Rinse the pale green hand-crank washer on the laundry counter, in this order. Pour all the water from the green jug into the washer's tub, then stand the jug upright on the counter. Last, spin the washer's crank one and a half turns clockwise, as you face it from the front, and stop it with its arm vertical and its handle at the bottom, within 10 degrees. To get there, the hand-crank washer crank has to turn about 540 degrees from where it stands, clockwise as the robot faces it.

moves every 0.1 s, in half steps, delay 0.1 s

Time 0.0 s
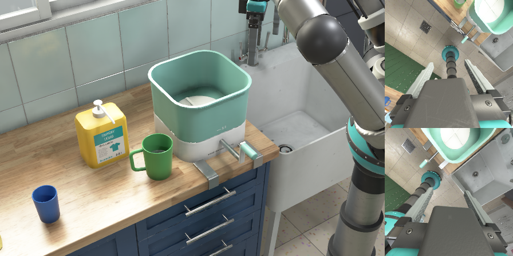C539 R558691603500600499522501598080e624640616 L533667529500600501522499597080e556622466

hold
R501506504500500502500
R500516508502498508500
R499532516505494515500
R497550527507492523500
R498552529507492525500
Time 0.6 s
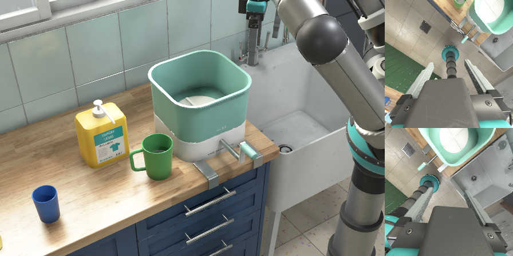C539 R558697606489599502518500598080e629649620 L533667528500600501522499597080e556622466

R499544523506492521500
R498536519506492517500
R497536517505492515500
R493540516506492517500e469672510
R489550517506492521500e477664488
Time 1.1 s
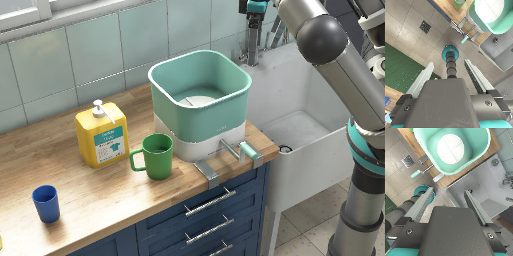C539 R556708611470595505510498599080e629685627 L533667529500600501522499597080e556622466

R489558517507492523500e505632473
R474556501507492525500e523586473
R456550483507492525500e522550479
R446534466506494517500e502504498
R446518454e488444521
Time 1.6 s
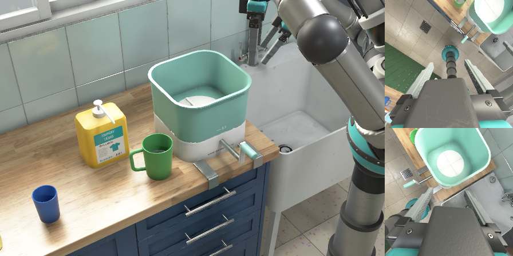C539 R548721609451587507505494600080e631706622 L533667529500600501522499597080e556622466

R449508451502500502493e482394532
R461504461500502500500e476410523
R472502475
R475502479
R475504477
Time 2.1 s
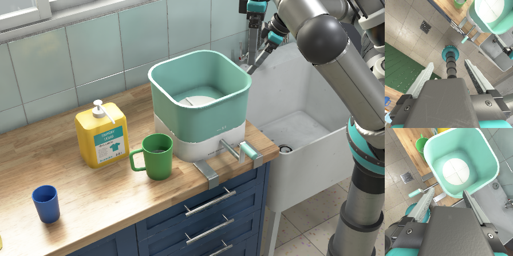C539 R538723599450586508505494600073e623693626 L533667529500600501522499597080e556622466

R474502475
R469502468500500500495
R449506451
R431508435500500500490
R421510426e389522458
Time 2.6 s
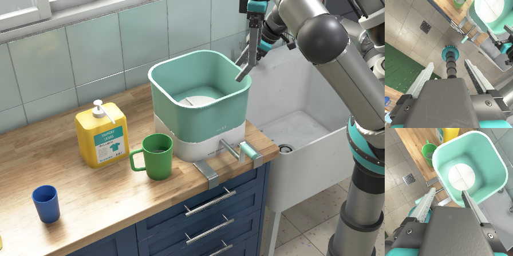C539 R526724588450586507504494600061e602706619 L533667529500600501522499597080e556622466

R422514428500502500495e401508457
R421518433e413510453
R420526437500500502494
R417534444
R416542450500500500495
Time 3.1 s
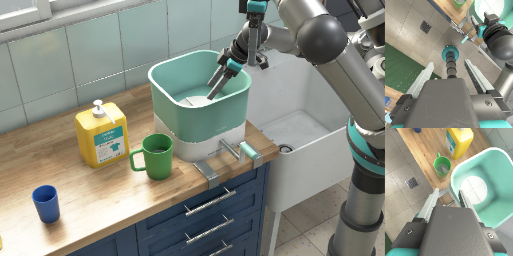C539 R504730570450586508505493600050e578709606 L533667529500600501522499597080e556622466

R417548456
R419556462
R423566471
R428576478
R440586486
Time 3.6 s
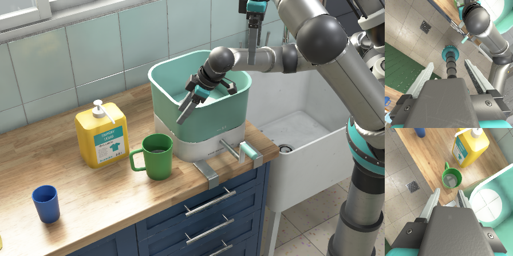C539 R483746560451587508505493600045e567712590 L533667529500600501522499597080e556622466

R452590494498500502497
R464586501
R476574505
R485552507
R493532506
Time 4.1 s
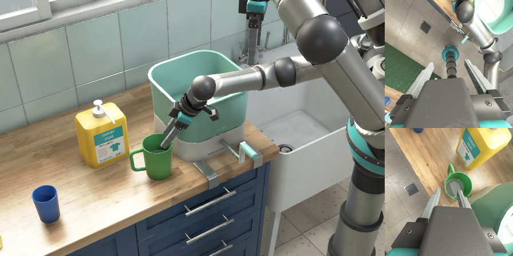C539 R474765559451587508505494600042e565717582 L533667529500600501522499597080e556622466

hold
R500504502
hold
hold
R491510494
R479524488500500500497
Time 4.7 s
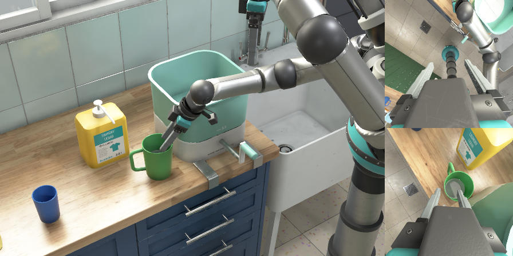C539 R474767559450586508505494600042e565717581 L533667529500600501522499597080e556622466

R469542490
R466558495
R469562500
R476556503
R482540504
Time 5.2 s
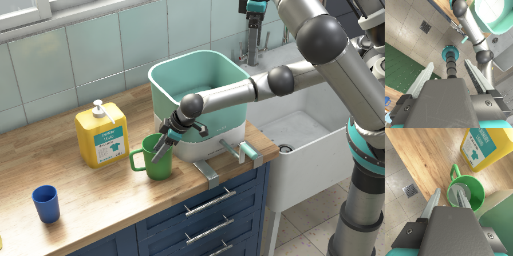C539 R466781557451587508505494600039e559716568 L533667529500600501522499597080e556622466

R490524502500500500492
R496512501
R498504500
hold
R500498500500500502469
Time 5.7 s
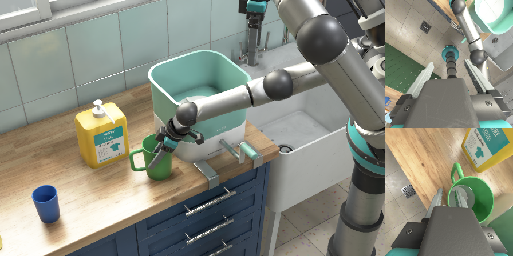C539 R464785558451587508505494600031e557714563 L533667529500600501522499597080e556622466

R500500500
R500502502500500500500
hold
hold
hold
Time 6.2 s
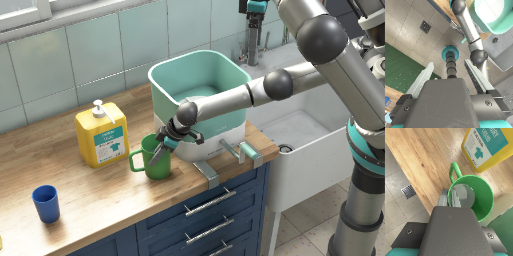C539 R464785558450586508505494600008e558714564 L533667529500600501522499597080e556622466

R500498500
R500492500
R500480500
R499460496
R500442492
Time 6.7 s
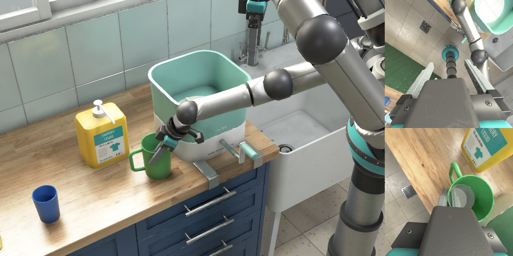C539 R464783558450587508505494600008e558715566 L533667529500600501522499597080e556622466

R502422489
R501410485e496478531
R501400487e490468529
R501398494500502500500
R500396498500504500500
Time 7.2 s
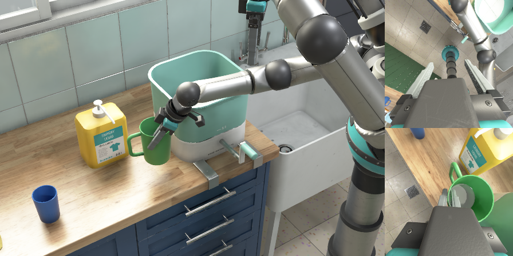C539 R464761555450587508505494600008e557709574 L533667529500600501522499597080e556622466

R498394498500504500500
R496392499500506502500
R498394498502508502500
R500394500500510500500
R503398505498512500500
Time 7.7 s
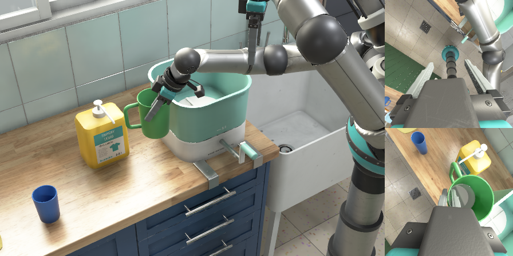C539 R464730555451587511513494599008e553696574 L533667529500600501522499597080e556622466

R509410514492514502500
R516428517489514504500
R516454517489512504500
R511478512492506502500
R505492505496502501500
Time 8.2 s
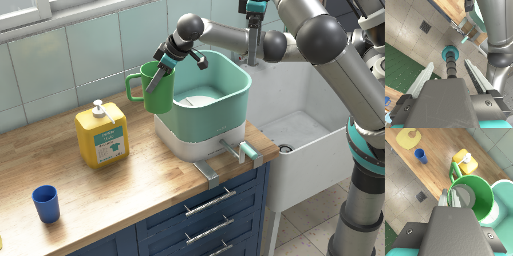C539 R467714559451586509523503597008e553691577 L533667529500600501522499597080e556622466

hold
hold
hold
R505496505498502500500
R513494512492506502500
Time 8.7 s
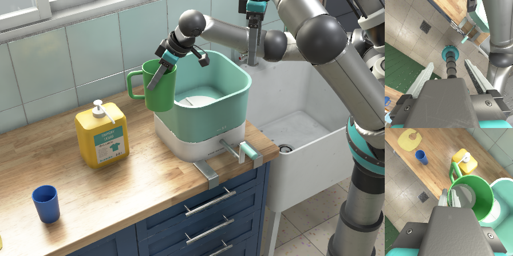C539 R467714559450586508523505597008e553691578 L533667529500600501522499597080e556622466

R523490524485510505500e521516541
R534486536477512507500
R540484545471512510500
R543484548468512511500
R543486548466510513500
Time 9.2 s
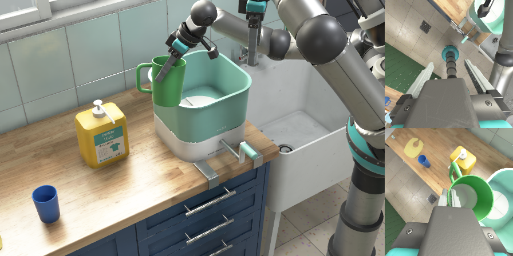C539 R475711568445583495532526591008e562699592 L533667529500600501522499597080e556622466

R540486547466508513500
R538490543466506513500
R533492540466504515500
R528494535466500515500
R525496530466500515500
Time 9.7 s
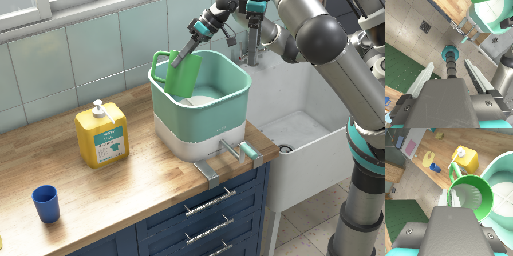C539 R485708581433569471530561573008e577710603 L533667529500600501522499597080e556622466

R519500525464500516500
R514502520466500515500
R510504518466500513500
R508506517468500513500
R507510515468500513500
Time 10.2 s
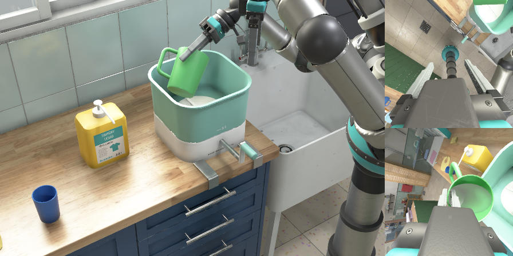C539 R489709586426549453522583552008e587720604 L533667529500600501522499597080e556622466

R508510517468500515500
R508512519466500515500
R510512520468500515500
R510514520468498513500
R511512522468500513500
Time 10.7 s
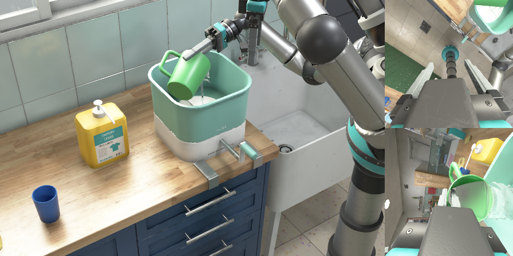C539 R491713592421523443510596525008e593729599 L533667529500600501522499597080e556622466

R509508523468500515500
R511504524468500515500
R511502524468500513500
R511498524470500512500
R508494521474500512500
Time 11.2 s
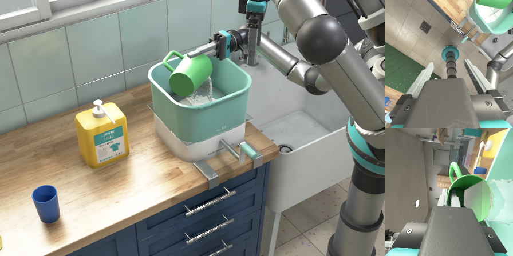C539 R494714598420495440498600495008e593733594 L533667529500600501522499597080e556622466

R508494517479500508500
R504496511485500505500
R503498505491500504500
R500498502
hold
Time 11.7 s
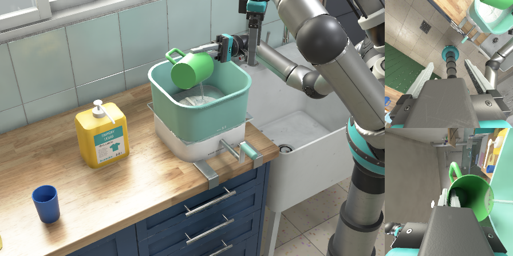C539 R495713602421481442491598480008e592734593 L533667529500600501522499597080e556622466

hold
hold
hold
hold
hold
